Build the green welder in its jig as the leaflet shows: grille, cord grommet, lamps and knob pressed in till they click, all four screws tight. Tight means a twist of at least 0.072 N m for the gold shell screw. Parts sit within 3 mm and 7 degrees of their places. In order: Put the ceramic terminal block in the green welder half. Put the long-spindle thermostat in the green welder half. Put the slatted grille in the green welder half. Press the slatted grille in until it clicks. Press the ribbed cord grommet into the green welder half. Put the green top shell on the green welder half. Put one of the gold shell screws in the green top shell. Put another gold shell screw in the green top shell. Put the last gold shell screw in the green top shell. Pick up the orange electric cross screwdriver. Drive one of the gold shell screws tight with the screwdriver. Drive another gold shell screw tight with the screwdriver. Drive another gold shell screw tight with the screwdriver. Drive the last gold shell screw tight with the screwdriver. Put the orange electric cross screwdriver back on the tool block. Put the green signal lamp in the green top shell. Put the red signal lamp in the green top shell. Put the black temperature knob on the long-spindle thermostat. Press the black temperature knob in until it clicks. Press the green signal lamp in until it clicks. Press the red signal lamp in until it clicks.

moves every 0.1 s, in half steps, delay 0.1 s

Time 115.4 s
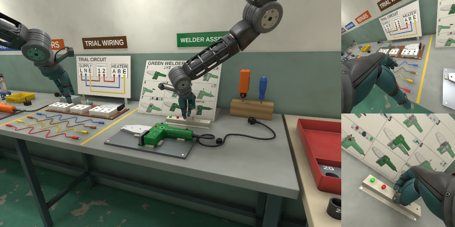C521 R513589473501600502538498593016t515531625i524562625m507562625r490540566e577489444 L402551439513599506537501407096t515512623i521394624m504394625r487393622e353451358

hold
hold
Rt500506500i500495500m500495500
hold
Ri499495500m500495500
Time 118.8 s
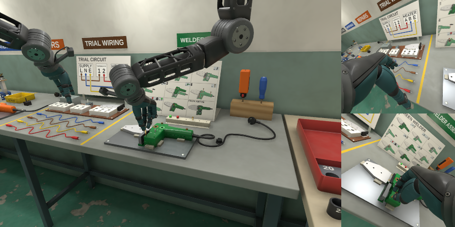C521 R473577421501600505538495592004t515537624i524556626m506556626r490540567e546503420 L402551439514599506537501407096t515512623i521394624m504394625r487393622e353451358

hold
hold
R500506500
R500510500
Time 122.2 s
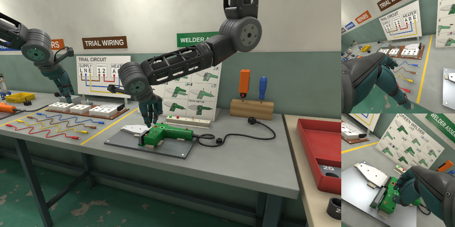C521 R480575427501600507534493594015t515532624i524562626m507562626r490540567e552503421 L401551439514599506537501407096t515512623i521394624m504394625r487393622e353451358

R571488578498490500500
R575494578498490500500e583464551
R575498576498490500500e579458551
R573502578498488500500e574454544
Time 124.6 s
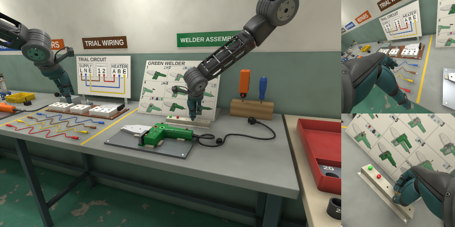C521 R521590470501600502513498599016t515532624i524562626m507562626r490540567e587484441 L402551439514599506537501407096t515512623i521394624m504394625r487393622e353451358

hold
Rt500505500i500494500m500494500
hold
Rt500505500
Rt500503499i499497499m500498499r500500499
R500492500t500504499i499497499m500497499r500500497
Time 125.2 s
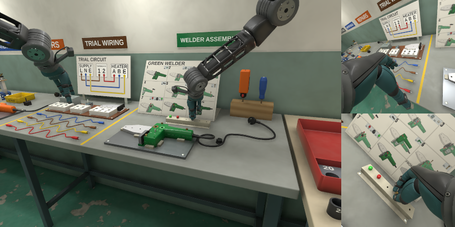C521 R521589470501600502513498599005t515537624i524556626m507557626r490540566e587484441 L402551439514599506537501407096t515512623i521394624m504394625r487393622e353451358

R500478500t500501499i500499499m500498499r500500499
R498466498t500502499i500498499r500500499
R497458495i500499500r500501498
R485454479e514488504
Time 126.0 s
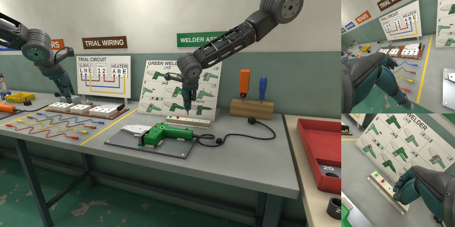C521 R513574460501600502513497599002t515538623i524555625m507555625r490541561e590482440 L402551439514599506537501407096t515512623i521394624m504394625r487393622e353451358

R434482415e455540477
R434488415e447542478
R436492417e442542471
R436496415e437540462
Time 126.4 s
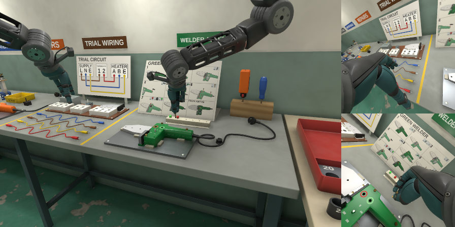C521 R499571442500600503513497599002t515538623i524555625m507555625r490541561e581491435 L402551439513599506537501407096t515512623i521394624m504394625r487393622e353451358

R434500413502498500500i499498499e434538458
R437508420e432534455
R442516426e436530456
R456522443t501502500i500499500e447520464
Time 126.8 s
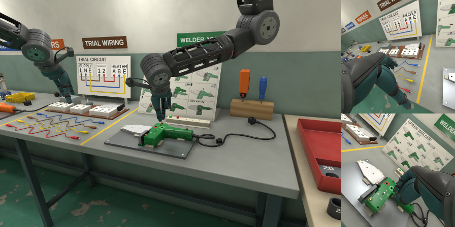C521 R486572425500600504512496599002t515538623i523554625m507555625r490541561e567499427 L402551438513599506537501407096t515512623i521394624m504394625r487393622e353451358

R473530466500500500500e463512476
R490526486
R497514495
R500502498
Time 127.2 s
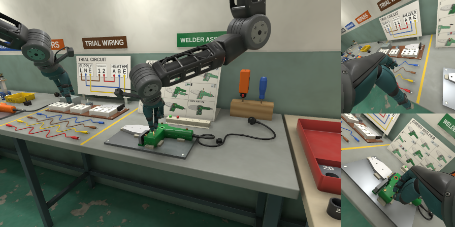C521 R481577418500600505512496599002t516538624i524555625m507555625r490541561e559502421 L402551439513599506537501407096t515512623i521394624m504394625r487393622e353451358

Rm500499500
R502500500t500502500
hold
Ri500498499m500498499
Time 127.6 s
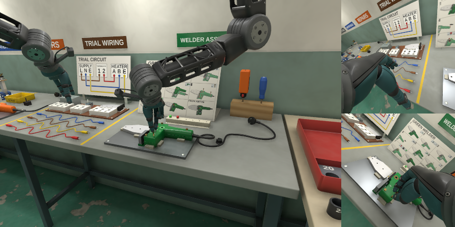C521 R481577418500600504512496599002t515538624i524555625m507555625r490541561e559502421 L402551439514599506537501407096t515512623i521394624m504394625r487393622e353451358

R502504502
R502506502i500499500m500499500
Rt500501499r500499501
R500502500
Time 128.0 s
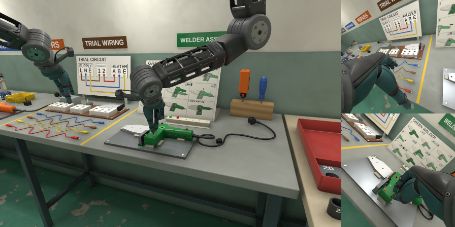C521 R481578418500600504512496599002t515538624i524555625m507555625r490541561e559502421 L402551439514599506537501407096t515512623i521394624m504394625r487393622e353451358

Rr500499502
hold
Rt500503500
R500498500502500498500i499498499r500501499
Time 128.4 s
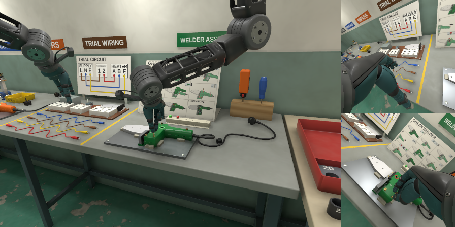C521 R481578418500600504512496599002t515537624i524554625m507555625r490540563e559502421 L402551439514599506537501407096t515512623i521394624m504394625r487393622e353451358

R500498500504500499500t500503499
hold
Rt500502499i500499500
Rt500501500
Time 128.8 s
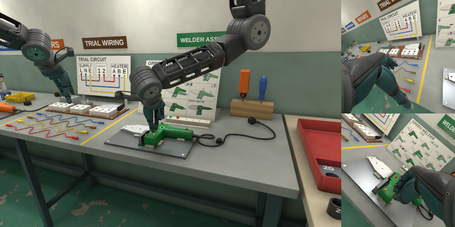C521 R481578418500600506512494599002t515538624i523554625m507555625r490541562e558502420 L402551439514599506537501407096t515512623i521394624m504394625r487393622e353451358

Rt500503500
Rt500502500
R500504502r500500501
R500508502
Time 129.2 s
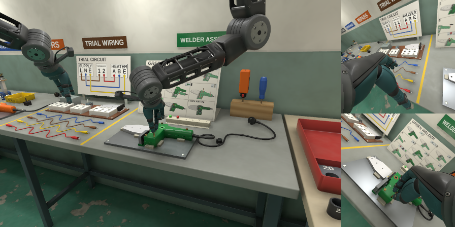C521 R481578418500600506512494599002t515538624i524554625m507555625r490541562e558502420 L402551439514599506537501407096t515512623i521394624m504394625r487393622e353451358

R500506500t500501500
Rr500499501
R500502500
hold
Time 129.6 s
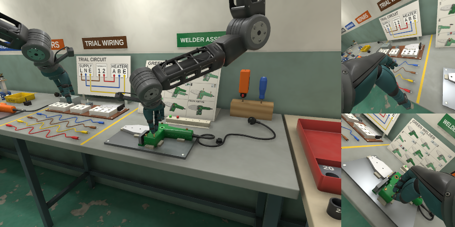C521 R481579418500600506512494599002t515537625i524554625m507555625r490541563e558502420 L402551439514599506537501407096t515512623i521394624m504394625r487393622e353451358

R500500500
R500494500i500501500m500501500
R500492500
R500494500r500500501
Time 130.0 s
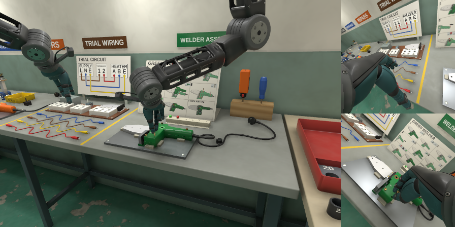C521 R481578418500600506512494599001t515538625i524554625m507555625r490540564e558502420 L402551439514599506537501407096t515512623i521394624m504394625r487393622e353451358

hold
hold
hold
R500502500500500502500
R500504498497500506500
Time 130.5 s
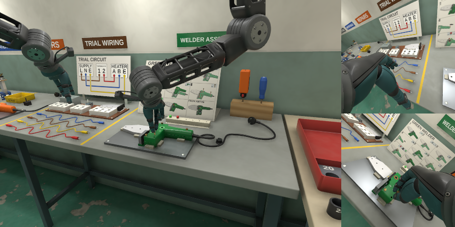C521 R481578418500600506512494599002t515538625i524555625m507555625r490540565e558502420 L402551439514599506537501407096t515512623i521394624m504394625r487393622e353451358

R500506498497500510500
R500506500497500510500
R500504500
hold
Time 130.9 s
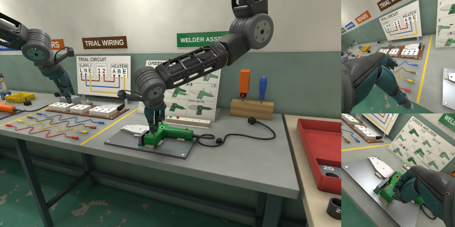C521 R481579418494600504512497599002t515538625i524555625m507555625r490540565e560501421 L402551439514599506537501407096t515512623i521394624m504394625r487393622e353451358

hold
R500502500500500502500
hold
R500506500500500502500
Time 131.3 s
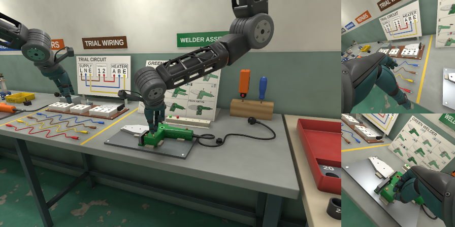C521 R481579418493600504512497599002t515538625i524555625m507555625r490540565e561501421 L402551439514599506537501407096t515512623i521394624m504394625r487393622e353451358

R500508500
hold
hold
hold
R500508500500500502500
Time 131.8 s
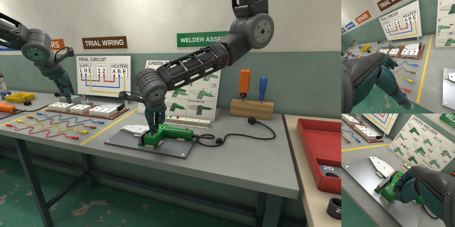C521 R481580418493600504512497599002t515538625i524555625m507555625r490540565e561501420 L402551439514599506537501407096t515512623i521394624m504394625r487393622e353451358

R502516500499500504500
R502518500
R502514500e495500505
R500508500
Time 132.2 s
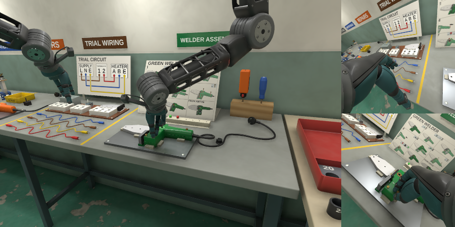C521 R481583418491600504513498599002t515538625i524555625m507555625r490540565e561501420 L402551439514599506537501407096t515512623i521394624m504394625r487393622e353451358

hold
hold
hold
Ri500501500
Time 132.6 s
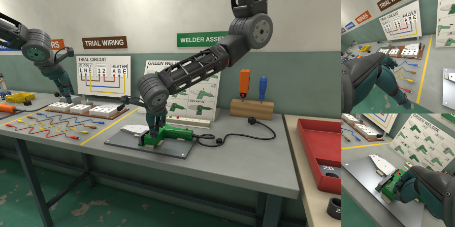C521 R481584418491600504513498599001t515538625i524555625m507555625r490540565e560501421 L402551439514599506537501407096t515512623i521394624m504394625r487393622e353451358

Rt500498500i500503500m500503500
Rt500495500i500505500m500506500r500500501
Rt500494500i500505500
Ri500504500m500505501r500500501
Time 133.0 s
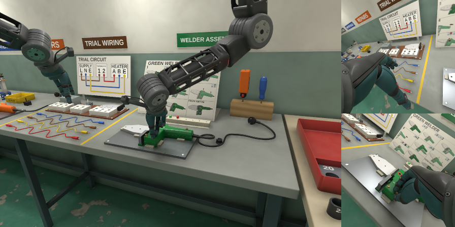C521 R481584418491600503513498599008t515535625i524558625m507559625r490540565e560501421 L402551439514599506537501407096t515512623i521394624m504394625r487393622e353451358

hold
R500494500m500503501
R502484500
R502480500
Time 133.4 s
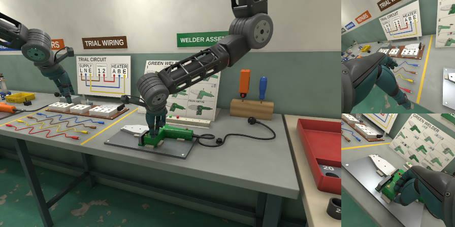C521 R481583418491600503512498599014t515532624i524561625m507562625r490540566e560501421 L402551439514599506537501407096t515512623i521394624m504394625r487393622e353451358

R502480498m500499500
R500486498
hold
hold
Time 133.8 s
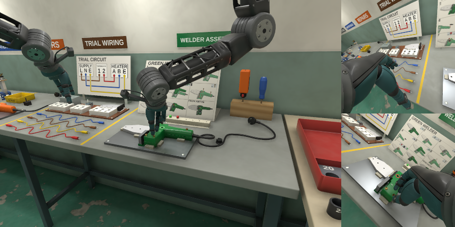C521 R481579418491600503513498599014t515532624i524561625m507562626r490540566e562501421 L402551439514599506537501407096t515512623i521394624m504394625r487393622e353451358

hold
R511484506501494496500t500488500i500512500m500512500
R522466514499488494500t500479500i500521500m500521500
R541454524500482490500e546480541
R553448534500476486500
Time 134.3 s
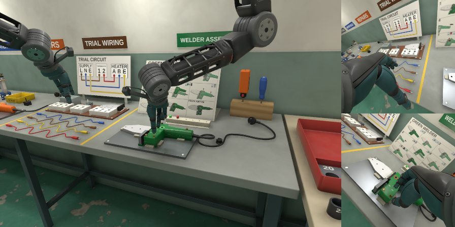C521 R483576419493600503508498600036t515522625i524573625m507573626r490540566e565500423 L402551438514599506537501407096t515512623i521394624m504394625r487393622e353451358

R566448544500472484500
R576450548500470484500
R579454551500470484500e579440552
R579456551503472482500e576434548
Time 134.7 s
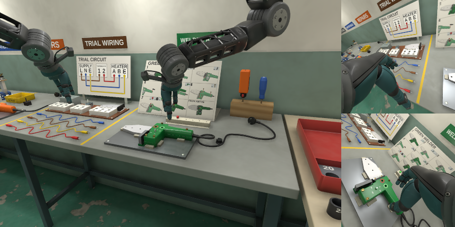C521 R497565427503600503488498599056t515511624i524582625m507583626r490540566e580492434 L402551439514599506537501407096t515512623i521394624m504394625r487393622e353451358

R579458552505470483500e575426538
R581460551504470484500e577418528
R583464553504472484500e578412520
R583466553506472485500e574408505
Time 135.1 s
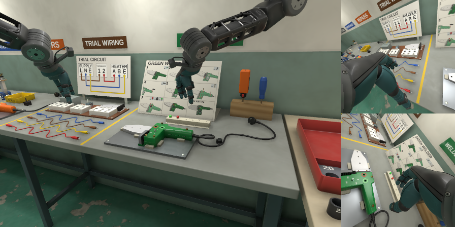C521 R515556439515599507467498594056t515511624i524582625m507583626r490540566e596476442 L402551438514599506537501407096t515512623i521394624m504394625r487393622e353451358

R583466553506470485500e572402491
R583468555508470485500e568400478
R585470555510470485500e562400465
R585470553510470485500
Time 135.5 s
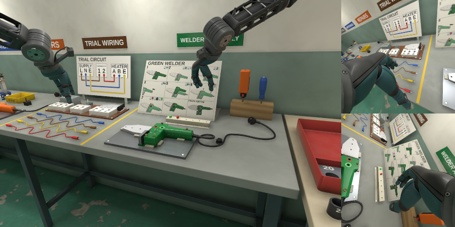C521 R533548450523596516447499585056t515511624i524582625m507583626r490540566e612455441 L402551439514599506537501407096t515512623i521394624m504394625r487393622e353451358

R585472555510470487500
R585476555510472487500
R585478555512472488500
R584480557512470490500
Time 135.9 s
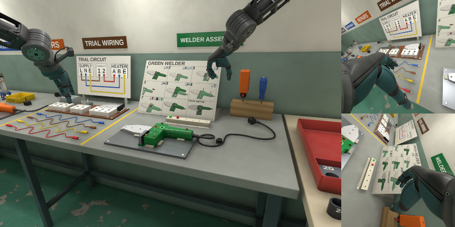C521 R551542462528592529429499571056t515511624i524582625m507583626r490540566e622435429 L402551439514599506537501407096t515512623i521394624m504394625r487393622e353451359

R586482560514470490500
R584486559514470490500
R576496556513472492500
R565504550511476494500
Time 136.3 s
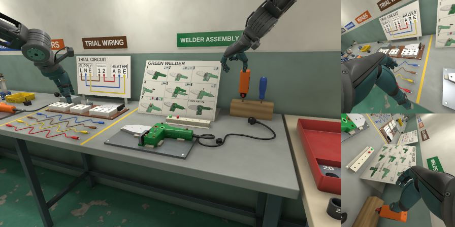C521 R569538475527586543416500554056t515511624i524582625m507583626r490540566e624423417 L402551438514599506537501407096t515512623i521394624m504394625r487393622e353451359

R549512540509482495500
R530514527507488497500
R512510514
hold
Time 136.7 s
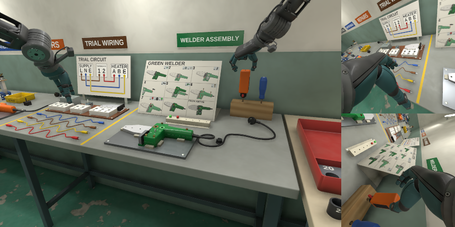C521 R580539484524582552409500541056t515511624i524582625m507583626r490540566e624423416 L402551439514599506537501407096t515512623i521394624m504394625r487393622e353451358

R500500500
hold
R500500500
R500502502
R504518513
R511534524
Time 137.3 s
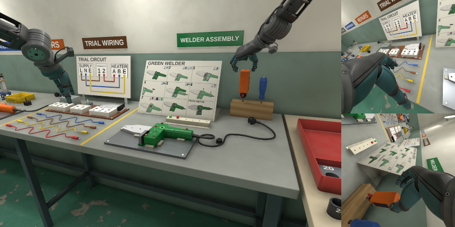C521 R581540485524581553409500541056t515511624i524582625m507583626r490540566e624423417 L402551439514599506537501407096t515512623i521394624m504394625r487393622e353451359

R512540528
R511536524
R509532520
R507526517
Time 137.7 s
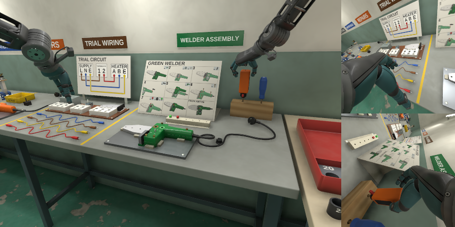C521 R583547490524581553409500541056t515511624i524582625m507583626r490540566e623429424 L402551439513599506537501407096t515512623i521394624m504394625r487393622e353451358

R506518513
R503512507
R502506502
hold
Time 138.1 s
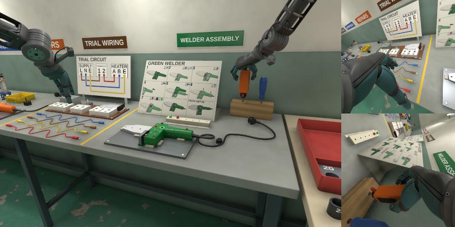C521 R584552493524581553409500541056t515511624i524582625m507583626r490540566e622432427 L402551439514599506537501407096t515512623i521394624m504394625r487393622e353451358

hold
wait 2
Rt500506500i500495500m500495500
hold
Rt500505500i500495500m500495500
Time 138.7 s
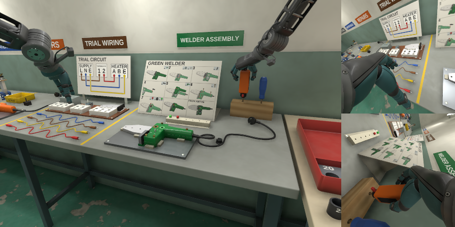C521 R585552493524581553409500541051t515514625i524580625m507580626r490540566e622432428 L402551439514599506537501407096t515512623i521394624m504394625r487393622e353451359

Rt500504500i500495500m500494500
Rt500504500i500495500m500494500
Rt500504500i500495500m500494500
Rt500499500i500495500m500497500
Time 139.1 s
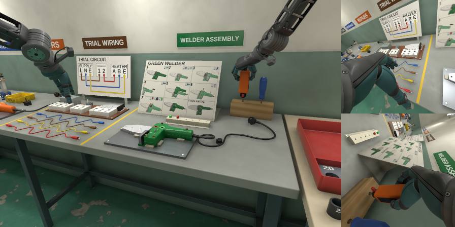C521 R585552493524581553409500541040t515518625i524574625m507573626r490540566e622432428 L402551439514599506537501407096t515512623i521394624m504394625r487393622e353451359

Rt500505499i500498500m500497499
Rt501520496i499493499m499492497r500500498
Rt502532491i498488497m499486495r500500497
Rt503535489i498484496m499484494r500500497
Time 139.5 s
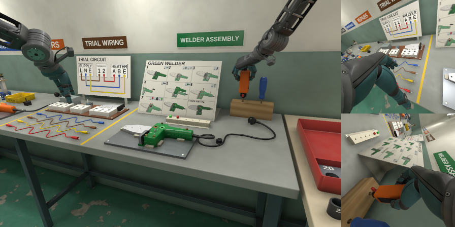C521 R585552493524581553409500541037t515520624i524572626m506572625r490540565e622432428 L402551439514599506537501407096t515512623i521394624m504394625r487393622e353451359

Ri498482495m500482493r500500497
Rt503534489r500500497
Rr500500497
Rr500501497
hold
